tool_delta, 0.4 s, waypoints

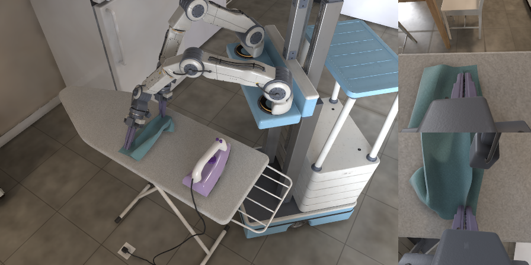R -210 1141 1132, -13 98 -17, -81 -1 58, 2. L -350 1139 937, -33 74 -59, -87 0 49, 2. Camera 2035, -2 75 66, 100 3 0

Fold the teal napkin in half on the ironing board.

R508500463502499500499 L530496468500500500498
